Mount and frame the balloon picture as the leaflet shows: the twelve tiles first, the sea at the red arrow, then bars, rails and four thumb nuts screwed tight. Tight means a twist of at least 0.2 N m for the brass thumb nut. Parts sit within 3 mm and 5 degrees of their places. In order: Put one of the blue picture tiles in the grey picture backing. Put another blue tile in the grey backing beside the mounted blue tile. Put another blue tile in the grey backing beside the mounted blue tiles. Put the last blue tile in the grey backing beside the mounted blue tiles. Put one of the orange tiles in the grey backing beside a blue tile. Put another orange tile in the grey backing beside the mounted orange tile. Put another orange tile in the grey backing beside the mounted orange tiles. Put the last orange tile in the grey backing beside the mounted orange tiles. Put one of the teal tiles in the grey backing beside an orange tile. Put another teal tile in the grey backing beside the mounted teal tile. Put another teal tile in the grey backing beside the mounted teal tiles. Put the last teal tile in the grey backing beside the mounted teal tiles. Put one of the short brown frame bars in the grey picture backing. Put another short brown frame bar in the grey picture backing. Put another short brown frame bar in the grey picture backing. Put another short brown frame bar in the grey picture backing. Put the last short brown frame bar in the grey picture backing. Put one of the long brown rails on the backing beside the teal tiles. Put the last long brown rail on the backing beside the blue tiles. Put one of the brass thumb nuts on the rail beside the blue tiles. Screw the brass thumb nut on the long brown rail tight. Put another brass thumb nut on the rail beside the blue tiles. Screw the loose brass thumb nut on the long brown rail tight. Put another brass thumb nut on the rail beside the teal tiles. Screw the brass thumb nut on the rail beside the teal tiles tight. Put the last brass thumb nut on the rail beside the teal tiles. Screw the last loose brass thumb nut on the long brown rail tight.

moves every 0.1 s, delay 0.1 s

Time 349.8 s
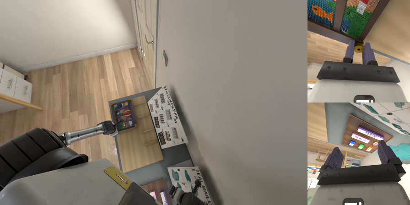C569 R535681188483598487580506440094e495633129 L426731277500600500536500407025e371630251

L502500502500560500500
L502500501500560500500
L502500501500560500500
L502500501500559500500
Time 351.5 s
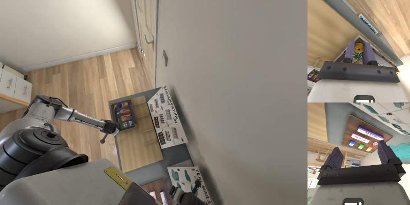C569 R535681188483598487580506440094e495633129 L426731277500600500425500566025e377620288

hold
hold
L500500499500496500500
L500500499500477500500
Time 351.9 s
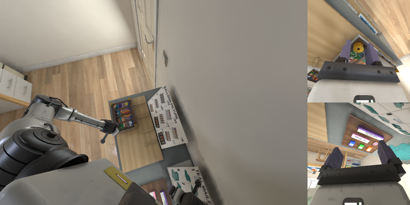C569 R535681188483598487580506440094e495633129 L426731277500600500424500565040e377620288

L500500499500455500500
L500500499499443500500
L500500500500441500500e490506476
L500500500500441500500
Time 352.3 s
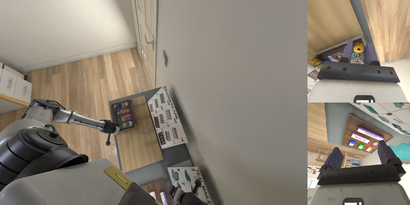C569 R535681188483598487580506440094e495633129 L427731277500600500400500508033e374622281

L500500499500441500500
L500500500500441500500
L500500500500441500500
L500500500500441500500
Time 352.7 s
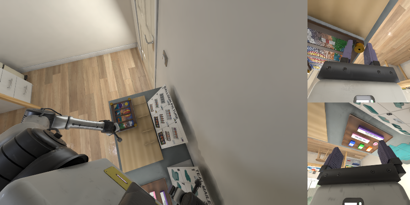C569 R535681189483598487580506440094e495633129 L427731277500600500427500431033e371625270

L500500500500441500500
L500500500500440500500
L500500500500441500500e501512459
L500500500500441500500
